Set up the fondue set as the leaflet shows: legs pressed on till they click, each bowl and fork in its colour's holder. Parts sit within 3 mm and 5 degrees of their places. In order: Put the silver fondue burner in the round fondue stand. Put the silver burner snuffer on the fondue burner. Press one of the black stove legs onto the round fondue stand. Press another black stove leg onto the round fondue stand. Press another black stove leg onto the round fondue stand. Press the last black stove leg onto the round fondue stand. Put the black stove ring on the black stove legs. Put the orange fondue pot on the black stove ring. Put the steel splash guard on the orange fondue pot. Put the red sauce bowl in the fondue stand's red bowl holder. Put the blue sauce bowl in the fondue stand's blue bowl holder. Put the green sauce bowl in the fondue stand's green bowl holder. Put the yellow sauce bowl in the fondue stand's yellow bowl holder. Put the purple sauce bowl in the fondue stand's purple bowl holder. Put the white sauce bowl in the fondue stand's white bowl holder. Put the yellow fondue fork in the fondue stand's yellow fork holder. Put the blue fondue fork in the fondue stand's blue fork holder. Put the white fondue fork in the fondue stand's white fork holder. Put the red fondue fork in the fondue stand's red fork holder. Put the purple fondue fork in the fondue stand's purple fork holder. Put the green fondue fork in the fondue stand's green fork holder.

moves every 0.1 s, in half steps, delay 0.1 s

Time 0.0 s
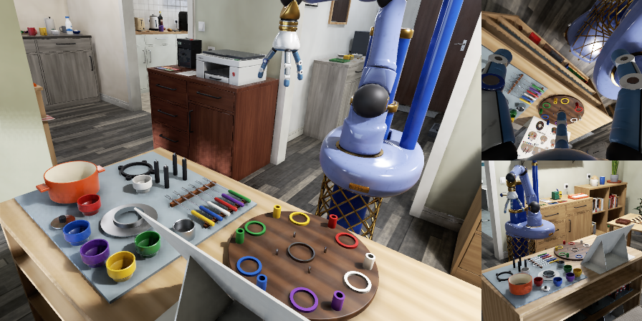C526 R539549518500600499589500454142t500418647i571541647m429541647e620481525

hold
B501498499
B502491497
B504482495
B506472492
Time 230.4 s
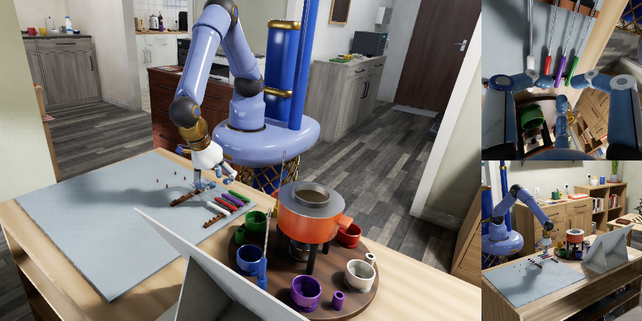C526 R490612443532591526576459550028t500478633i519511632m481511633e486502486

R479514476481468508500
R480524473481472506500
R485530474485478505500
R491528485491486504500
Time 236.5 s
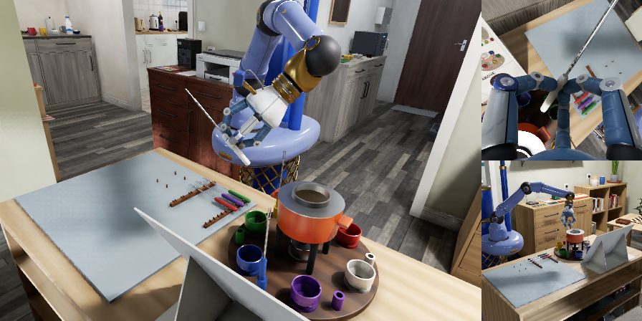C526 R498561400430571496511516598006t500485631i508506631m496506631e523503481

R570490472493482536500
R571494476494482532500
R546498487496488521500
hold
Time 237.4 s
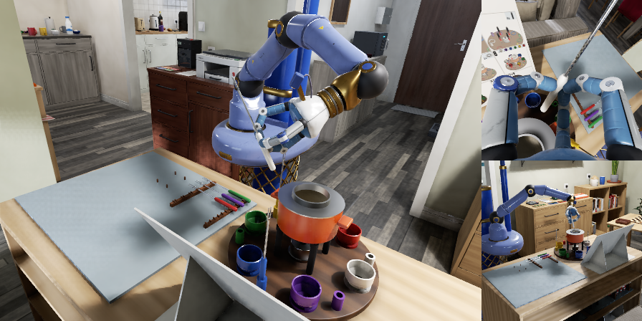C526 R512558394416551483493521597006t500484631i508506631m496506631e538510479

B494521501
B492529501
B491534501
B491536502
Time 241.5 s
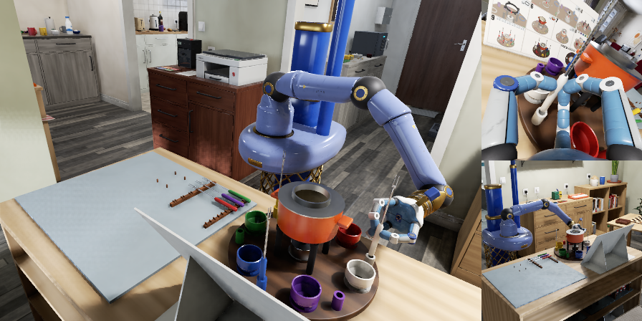C526 R578603383416507446446505584006t500484631i508506631m496506631e594549469

R500514500
R498510500
hold
hold
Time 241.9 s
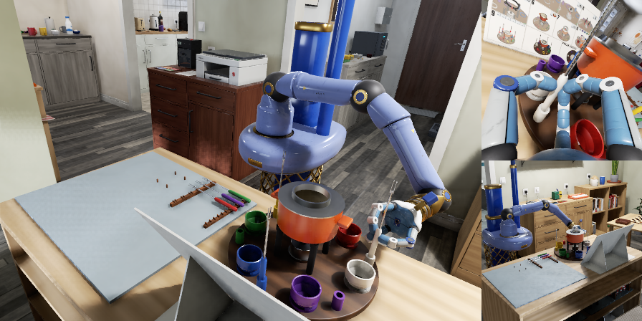C526 R578605383416507446446505584006t500484631i508506631m496506631e594551468

hold
R500510500
R500520500
R500524500
R498522500
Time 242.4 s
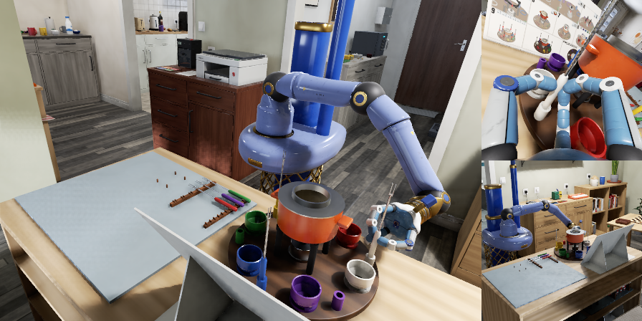C526 R578607383416507446446505584006t500484631i508506631m496506631e594552468

R498518500
R500512500
R500506502
hold
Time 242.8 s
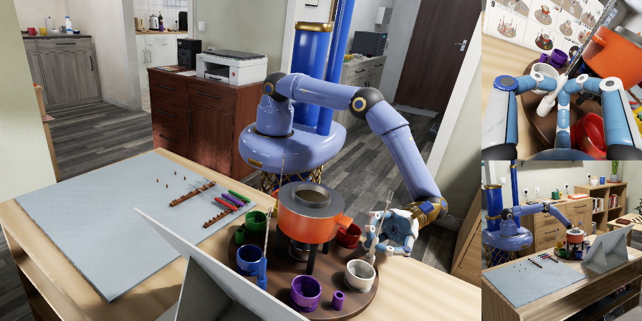C526 R578611383416507446446505584006t500484631i508506631m496506631e594556468

R500500500
Rm513485483
hold
Rt500508496i490493492m510488488
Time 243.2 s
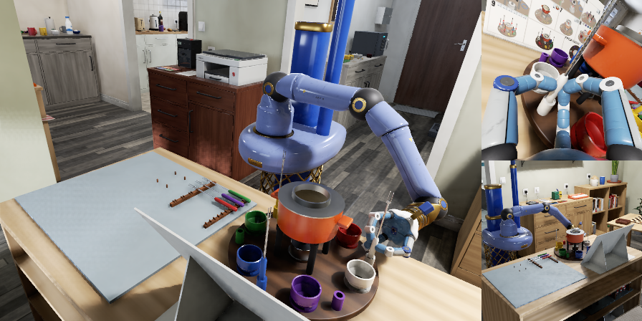C526 R578611383416507446446505584006t500484631i508506631m496506631e594556468

Rt500503499i496498498m504496497
Rt500499500i501500500m499500500
Rt500499500i501501500m499501500
R500498500t500498499i502501499m498501499
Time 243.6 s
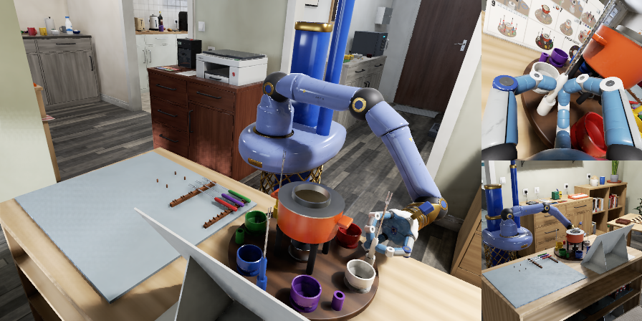C526 R578611383416507446446505584008t500483632i509506631m496506632e594556468

Rt500498499i502501499m498501499
Rt500494500i506503500m493503500
R500500500i507503502m487505501
Rt500497501m489503501
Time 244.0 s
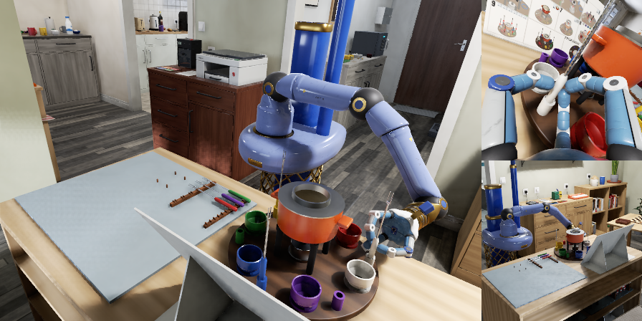C526 R579611383416507446446505584016t500479631i512508631m492508631e594556468

Rt500501501
Rt500503501i502501501
hold
hold
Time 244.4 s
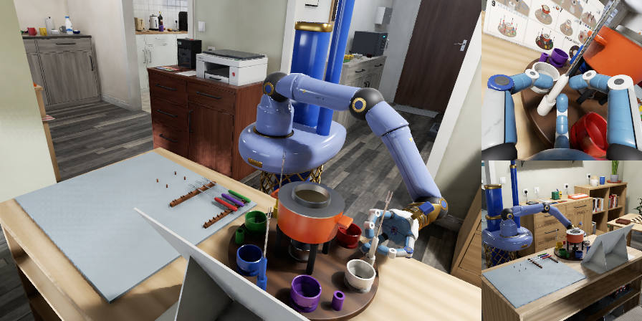C526 R579611383416507446446505584025t500479633i517510632m483511632e594556468

R507498505
R516498511
R524498516
R526492517t500498500i502501500m499500500
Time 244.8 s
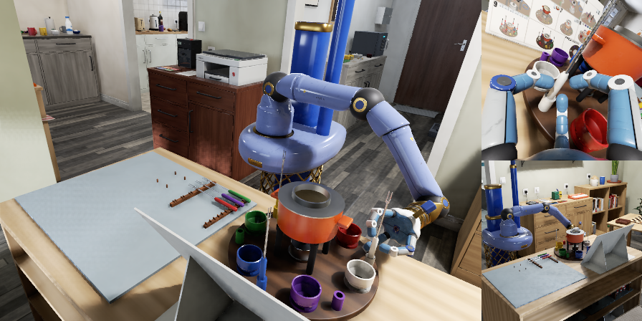C526 R581611384416507446446505584025t500480633i517510633m482511632e595556469

R528468519
R531440522500502498500
R528416527499502496500
R524402528499504494500
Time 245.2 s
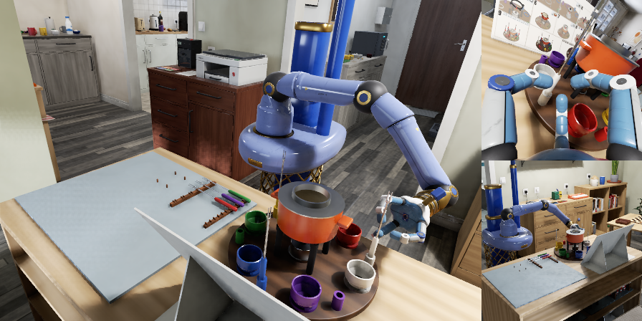C526 R587603388416508446446506584028t500478633i519511633m482511632e597551471

R512392528500508492500
R499392527502510489500
R483394526503512485500
R466398523504516481500
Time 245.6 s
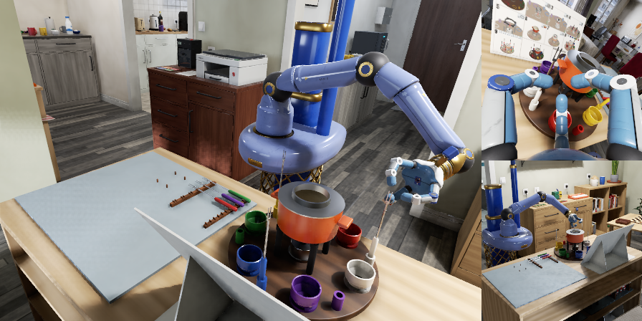C526 R588581394415514450450509586028t500478633i519511633m482511632e596532476

R446406517506520476500
R431416514507522474500
R418434510509524472500
R414454507510524469500
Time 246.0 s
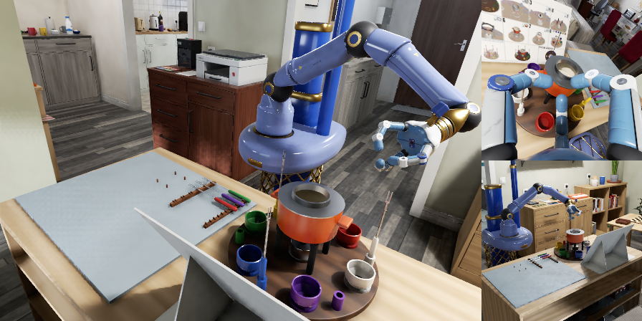C526 R574562399413534464466512593028t500478633i519511633m482511632e582510480

R413472503510524469500
R413484503510522469500
R413498505510522469500
R415508505508524470500
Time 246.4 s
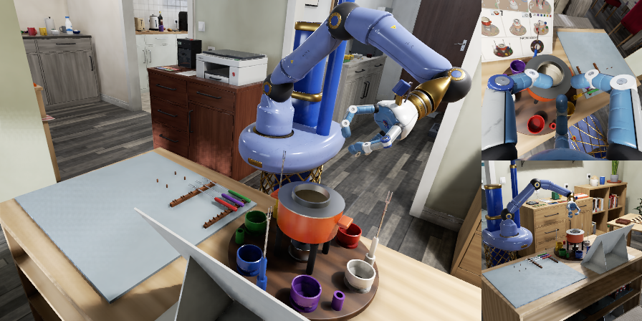C526 R556559400418555481484511598028t500478633i519511633m481511632e569501479

R419518504508524470500
R427522504509520472500
R454516505504512481500
R482506503502506491500
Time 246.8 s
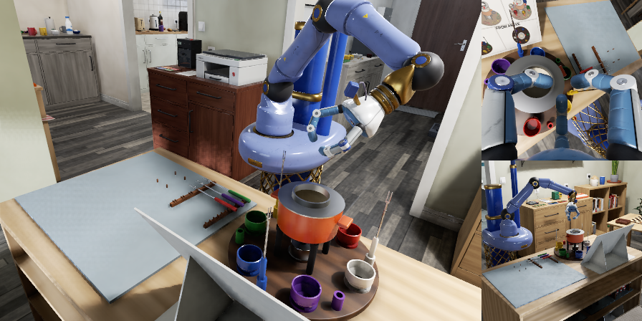C526 R543563401427569494499507600028t500478633i519511633m481511632e560499478

R500500500
R502500498500500500500
R500500500
hold
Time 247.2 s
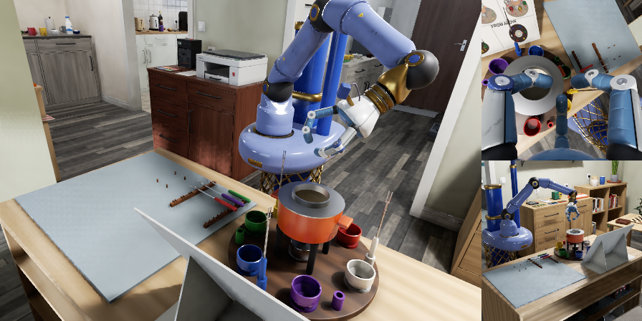C526 R542564401429570495500507600028t500478633i519511633m481511632e558498477

B498497500
B494489500
B489478500
B484468499
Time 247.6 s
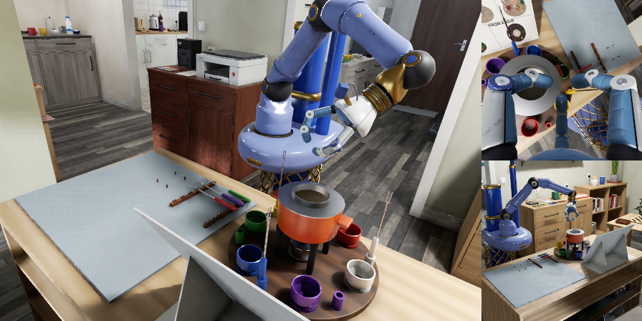C526 R540564406429570495500507600028t500478633i519511633m481511632e556498482

B479460499
B478457499
B478458499
B481463499
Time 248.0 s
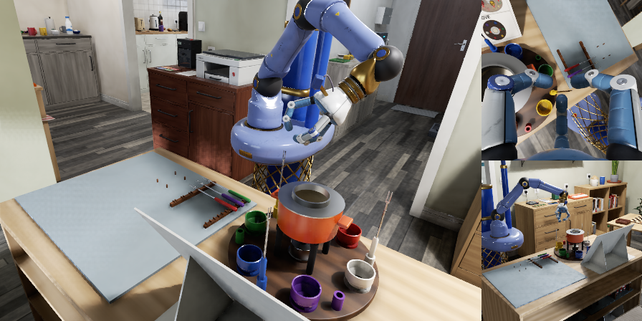C526 R532564424429570495500507600028t500478633i519511633m481511632e548498499

B485471499
B491483500
hold
hold
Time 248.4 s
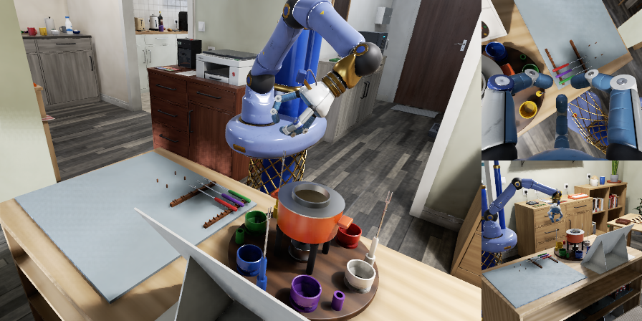C526 R528564432429570495500507600028t500478633i519511633m481511632e545498507

hold
hold
hold
hold
R472516503504508487500
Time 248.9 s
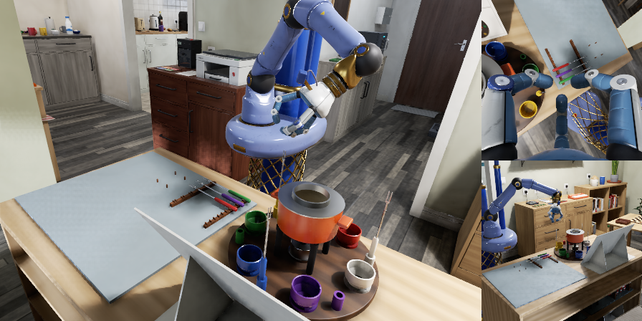C526 R528564432429570495500507600028t500478633i519511633m481511632e545498507

R444532507505518475500
R428544508506522468500
R434546509506522468500
R441548510504524469500
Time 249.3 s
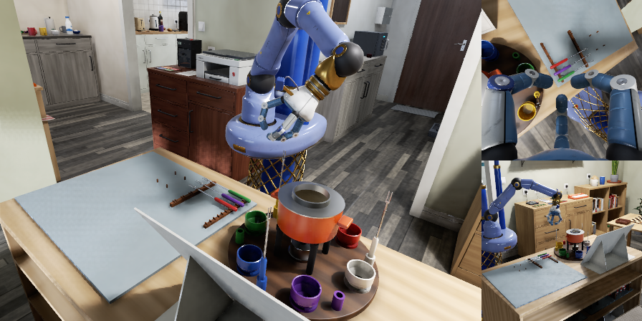C526 R519570433439579504511503599028t500478633i519511633m481511632e538498506

R443552509504524469500
R447554512504524469500
R451556512502524469500
R453556511500524469500
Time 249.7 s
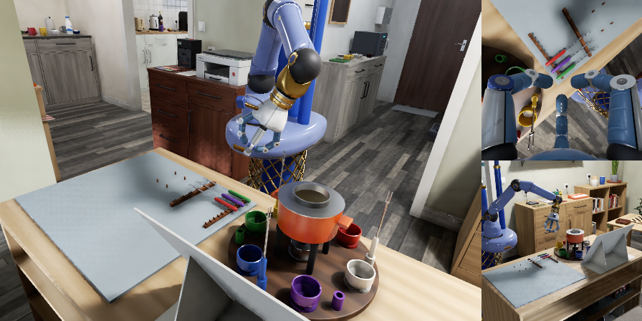C526 R508581435459590515527496596028t500478633i519511633m481511632e527499502

R456556513500524469500
R458558514500524469500
R462558514498524472500
R464560513498526472500
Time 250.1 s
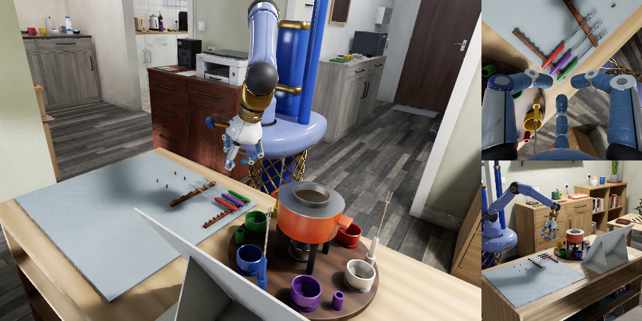C526 R500594438483596521542488590028t500478633i519511633m481511632e516503499

R466560515498528472500
R470564514498528472500
R474564515497526474500e450528494
R478562513498522478500e456530492
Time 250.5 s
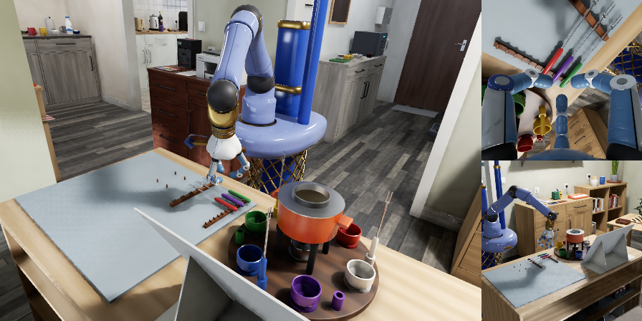C526 R493607440506598521555479581028t500478633i519511633m481511632e504508497

R484558511498518482500e462528493
R491544506498512490500
R496526503
R500510500
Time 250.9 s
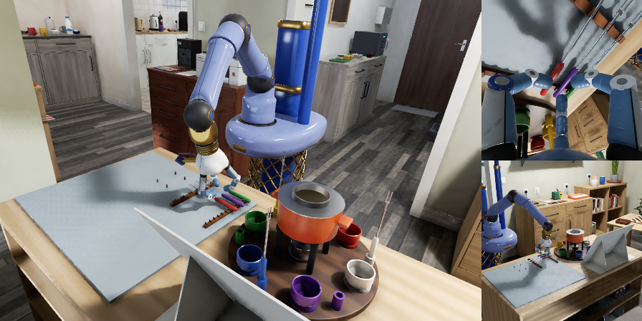C526 R490619442521596518562472573028t500478633i519511633m481511632e496514496

hold
hold
hold
R503516504
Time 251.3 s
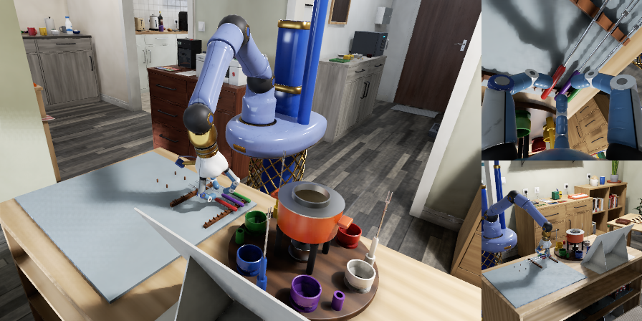C526 R490620442521596518562473573028t500478633i519511633m481511632e496514496

R505532507
R505536507
R505526507
R505518503
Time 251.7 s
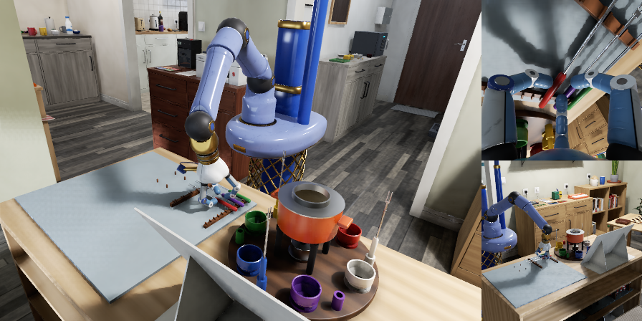C526 R491626444521596518562472573028t500478633i519511633m481511632e495516494

R505512503
R502506502
hold
hold
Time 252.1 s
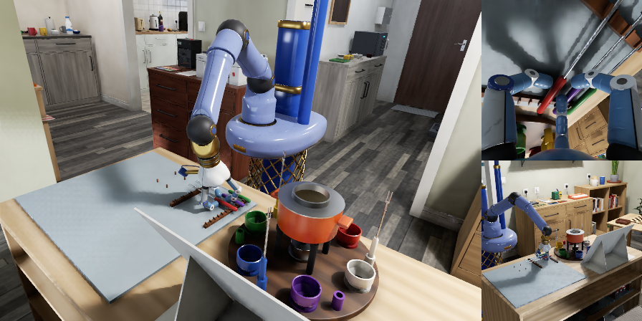C526 R492628444521596518562473573028t500478633i519511633m481511632e495517494

Rt500506500i496497500m504498500
hold
Ri496497500m504498500
Rt500499500i495497500m504498500
Ri495497500m504498501
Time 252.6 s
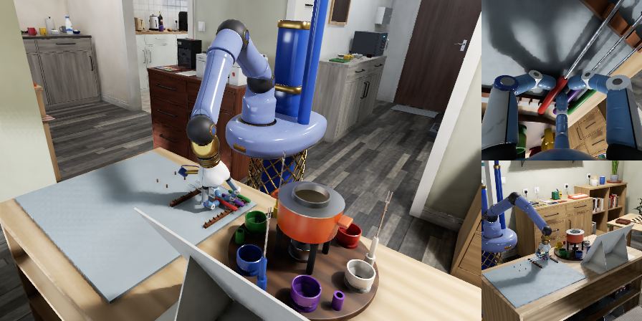C526 R492628444521596518562473573019t500482633i515508633m486509632e495517494

Rm504497500
R500500500i499500500m504497500
Rm505497500
hold
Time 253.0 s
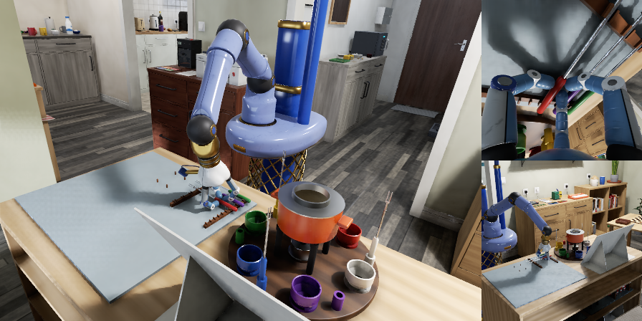C526 R492628444521596518562473573015t500480633i512507633m489506633e495517494

Rm505497500
Rt500504498i495497497m503497497
Rt500509495i489493492m509494491
Rt500514492i484490487m514491485
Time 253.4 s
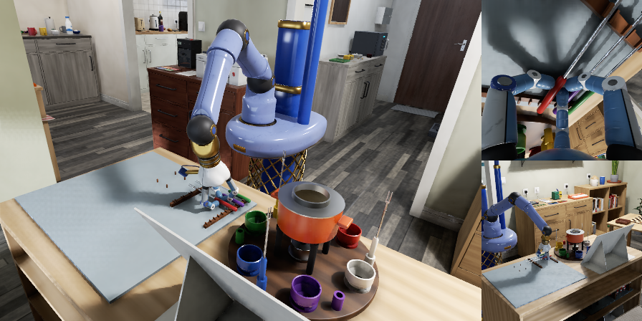C526 R492628444521596518562473574011t500481633i510506632m493505633e495517494

Rt500514491i486491488m514490486
R500496500t500514492i487491489m514490488
R500490500
R500484500i487491489
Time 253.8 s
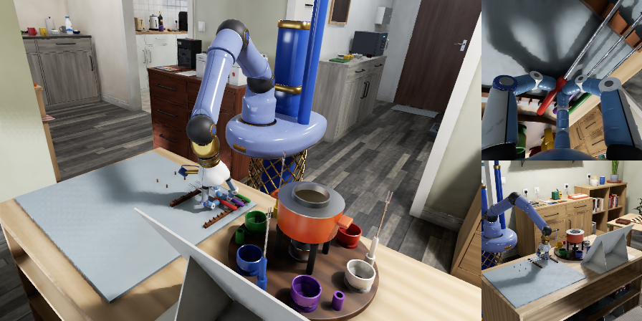C526 R492628444521596518562473573006t500483632i507505630m495505631e495517494

R500478500m513490487
R500470500
R500464500
R498472500
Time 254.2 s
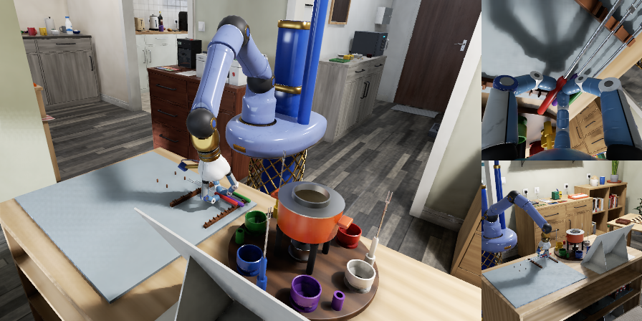C526 R492622444521596518562473573006t500483632i507505630m495505631e496515495

R498486500
hold
hold
R511472502500496502500
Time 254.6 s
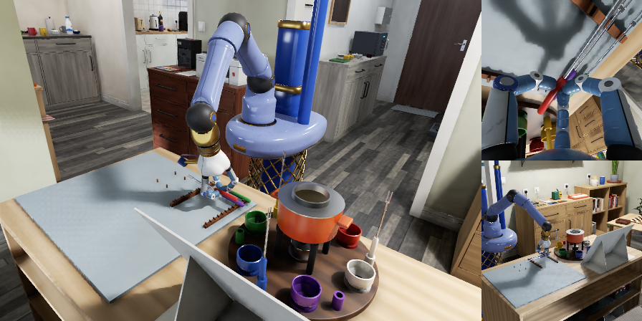C526 R492620444521596518562473573006t500483632i507505630m495505631e496513497

R523442504501492506500
R542422508502484512500
R558420513503476518500
R565426518502472522500
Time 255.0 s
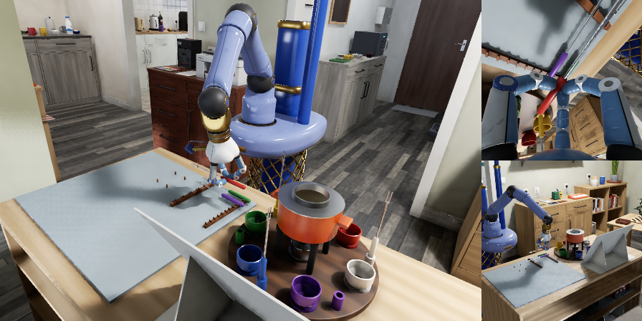C526 R497608445514597520557476578006t500483632i507505630m495505631e501506500

R565436520501470524500
R559446521501470524500e567462530
R555454520503470524500e563468528
R549460519501472524500
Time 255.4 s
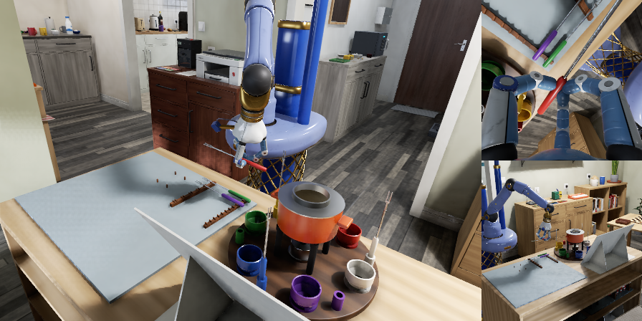C526 R511594450490597521541485590006t500483632i507505630m495505631e518495508

R544466518499472527500
R540470515499472527500
R537474511497474527500
R532478506497474527500
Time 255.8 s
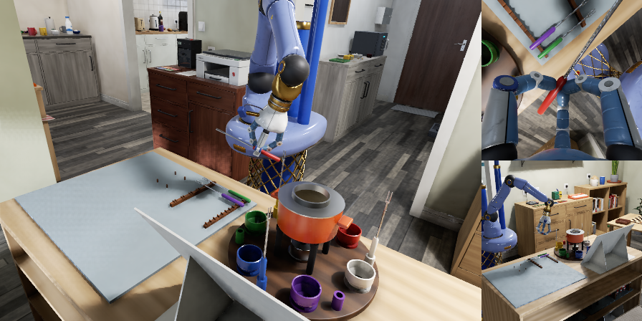C526 R519588453469594515525493596006t500483632i507505630m495505631e527490513

R531482504497474527500
R528484498495474527500
R525486493493474528500
R526488489493474528500
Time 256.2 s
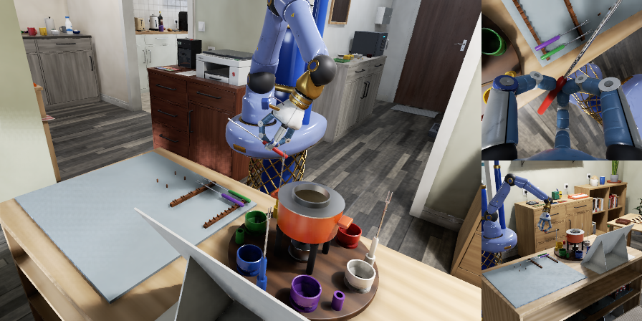C526 R524584452449586504508500600006t500483632i507505630m495505631e534489516

R526492485493474528500
R527492480491476528500
R528492476491476526500
R529492472491474526500
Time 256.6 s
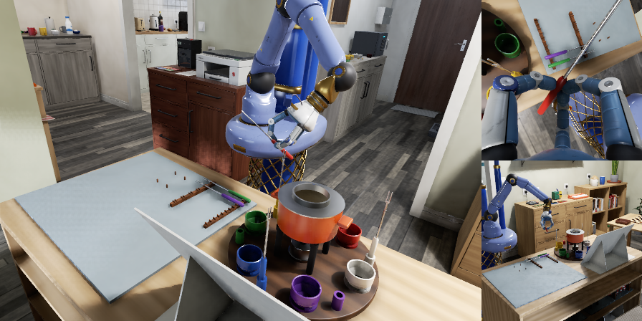C526 R529582449435576491492504600006t500483632i507505630m495505631e539491515

R531492471489474527500
R533494469487476527500
R536494466487476527500
R540496466487476527500
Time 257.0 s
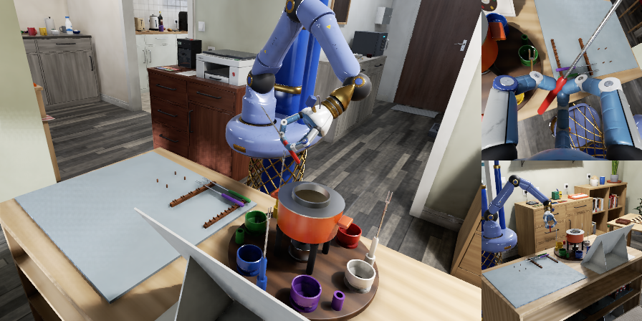C526 R535580442425561474474508596006t500483632i507505630m495505631e547494514

R542496465487476527500
R546498464487474527500
R548500464487474527500
R552504465487474525500
